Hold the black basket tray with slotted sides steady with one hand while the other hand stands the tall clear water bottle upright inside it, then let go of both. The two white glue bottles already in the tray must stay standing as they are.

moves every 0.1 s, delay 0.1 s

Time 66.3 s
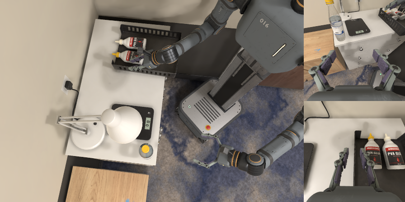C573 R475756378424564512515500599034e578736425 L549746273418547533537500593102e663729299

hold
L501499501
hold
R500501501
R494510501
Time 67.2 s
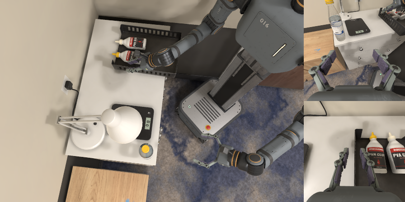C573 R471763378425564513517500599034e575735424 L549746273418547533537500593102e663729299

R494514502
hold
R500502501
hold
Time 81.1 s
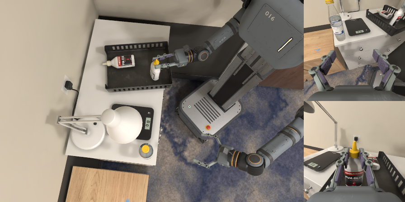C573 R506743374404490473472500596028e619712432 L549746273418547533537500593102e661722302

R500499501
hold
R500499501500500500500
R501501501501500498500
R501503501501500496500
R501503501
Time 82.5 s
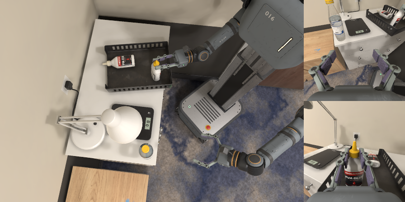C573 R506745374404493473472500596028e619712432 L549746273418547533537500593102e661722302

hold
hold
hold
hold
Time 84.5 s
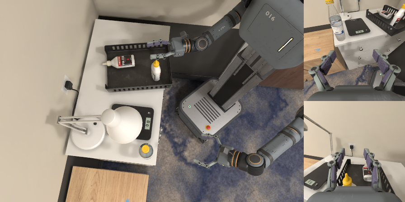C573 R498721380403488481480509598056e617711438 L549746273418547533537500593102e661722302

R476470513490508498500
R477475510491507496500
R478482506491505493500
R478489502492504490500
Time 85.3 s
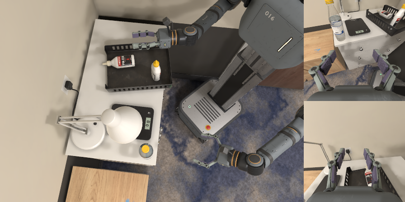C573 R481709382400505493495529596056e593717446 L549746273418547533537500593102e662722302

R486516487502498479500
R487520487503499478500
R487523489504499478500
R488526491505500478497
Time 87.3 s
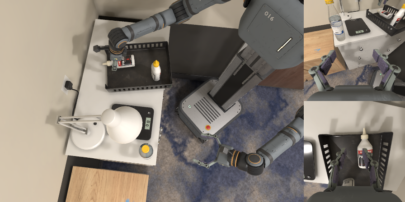C573 R450755380481598500496499600047e532711422 L549746273418547533537500593102e662722302

R475527527500493493500
R482527521500495497500
R490523513
R496516506
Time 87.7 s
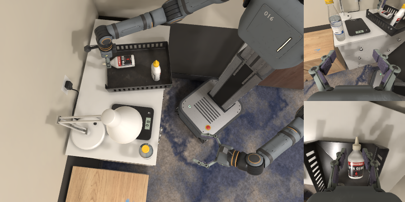C573 R441765388491600498488500599047e524704417 L548746274418547533537500593102e662722302

R500509501
hold
R501500500
hold
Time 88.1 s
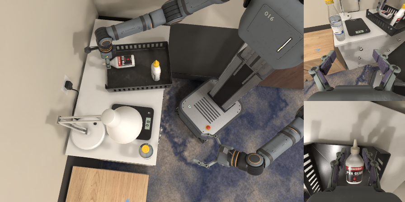C573 R440769389490599499487500599047e523704416 L549746273418547533537500593102e662722302

hold
R501504501500500500500
R501509502
R501511502
R501509501
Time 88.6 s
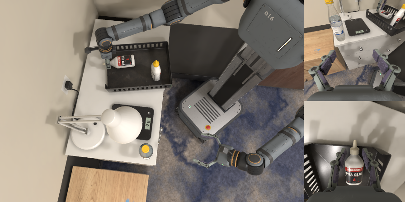C573 R440770389490599499488500599047e523704415 L549746273418547533537500593102e662722302

R501507501
R501505500
hold
R502500500
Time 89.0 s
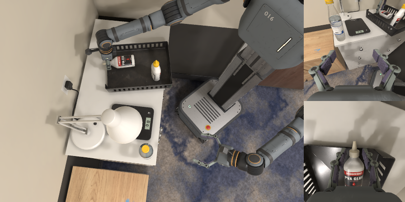C573 R440774389490599499487500599047e523704414 L549746273418547533537500593102e662722302

hold
R502499501500500500471
hold
hold
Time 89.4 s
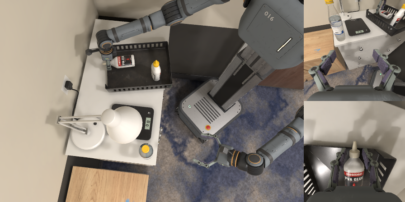C573 R440774389490599499487500599047e523704414 L549746273418547533537500593102e662722302

hold
hold
hold
R501498500500500501500
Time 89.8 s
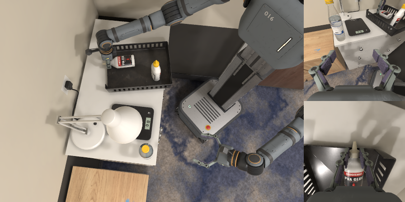C573 R440774389490599499487500599028e523704414 L549746273418547533537500593102e662722302

R502494501499500504500
R503489501499500508500
R504482501498500514500
R506478501498500518500
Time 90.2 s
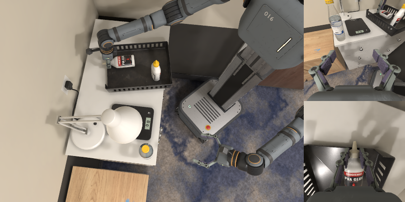C573 R440773389486599498488500599028e525706417 L548746273418547533537500593102e662722302

R508475501497500520500
R508474501497500521500
R508474501497499521500
R507475500497499521500
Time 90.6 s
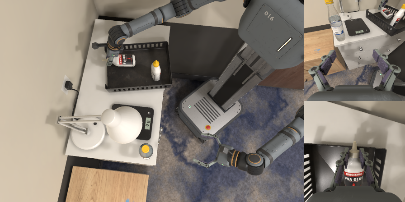C573 R442765390463593496488500599028e535711432 L549746274418547533537500593102e662722302

R508476500497499521500
R508477500497500521500
R508478501497500522500
R507479501497500522500
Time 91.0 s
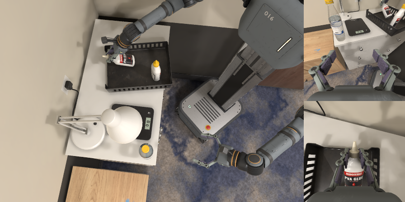C573 R444757390439579492488500599028e543710445 L548746273418547533537500593102e662722302

R507481501498500522500
R507483500498500522500
R507485500497500521500
R507487500497500521500
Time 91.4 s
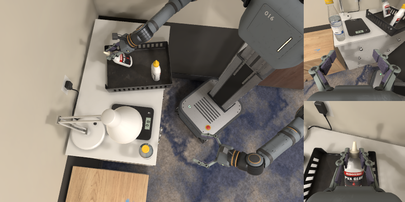C573 R446750390420559490488500599028e550709452 L549746274418547533537500593102e662722302

R507488501498500520500
R508488502498501520500
R509487503499503519500
R510487504499504518500
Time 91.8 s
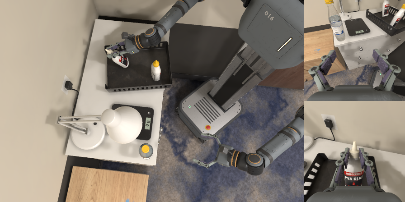C573 R448746390408537489488500599028e558712453 L548746273418547533537500593102e662722302

R513487505499504518500
R518487507499504517500
R527489509499504517500
R534490510499504516500
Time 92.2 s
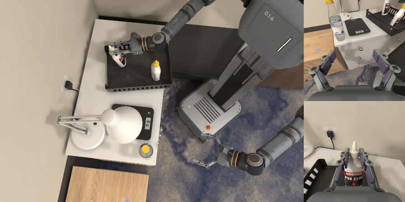C573 R452742392401515493493499600028e567716451 L548746273418547533537500593102e662722302

R540493511499504515500
R543495510499503513500
R544498509500502511500
R545499507500502508500
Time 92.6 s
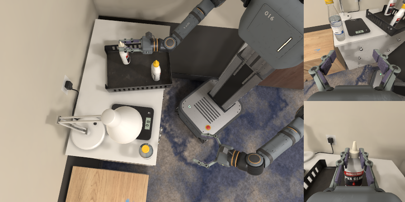C573 R465740396400497498498500600028e579717450 L549746273418547533537500593102e662722302

R545499506500501505500
R545499505500501503500
R545499503
R545500502
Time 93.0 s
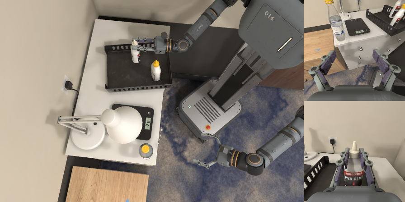C573 R481740398400490499499500600028e594715449 L549746273418547533537500593102e662722302

R543501500
R539502499
R532503498
R525503498
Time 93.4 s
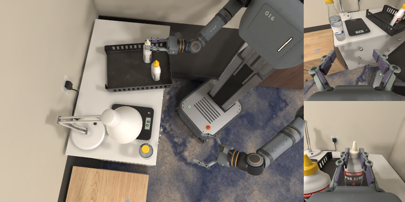C573 R497741398401490500500500600028e609712446 L549746273418547533537500593102e661722302

R517504498
R512504499
hold
R503501501
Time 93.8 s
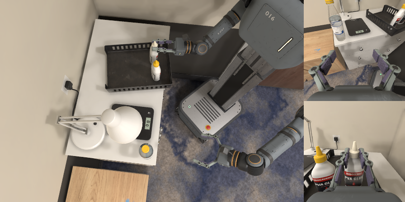C573 R504743397401490500499500600028e617710441 L549746273418547533537500593102e661722302

hold
hold
hold
R501500501500500499500
R501503501500500497500
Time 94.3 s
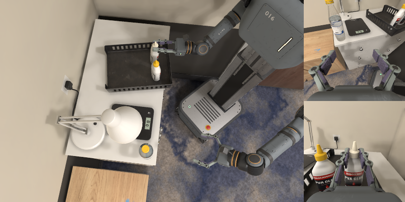C573 R505743397401490499499500600028e617709441 L549746273418547533537500593102e661722302

R501504501
R501504501500500498500
R501502501
R501502501
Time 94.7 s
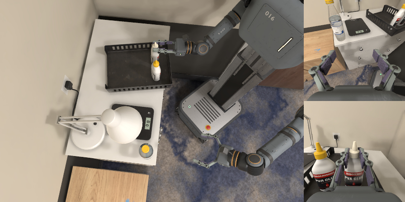C573 R505745397400493499499500600028e617709441 L549746273418547533537500593102e661722302

R501501501
R501501501
R501501501
R501502501
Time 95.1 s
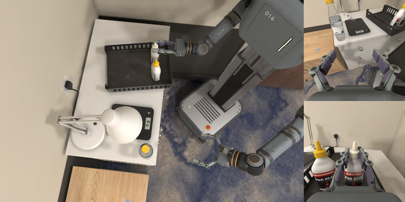C573 R505745397400493499499500600028e617709441 L549746273418547533537500593102e661722302

R501499501
hold
hold
hold
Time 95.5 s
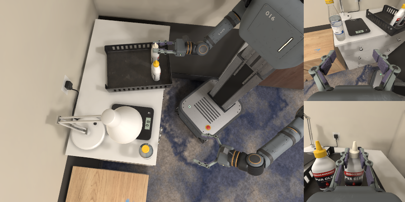C573 R505745397400493499499500600028e617710441 L549746273418547533537500593102e661722302

hold
hold
R501499501500500500528
hold
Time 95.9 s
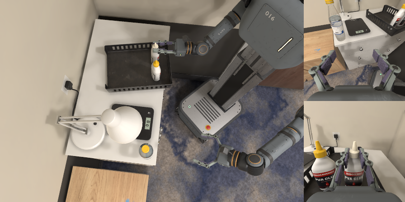C573 R505745397400493499499500600028e617710441 L549746273418547533537500593102e661722302

hold
hold
hold
hold
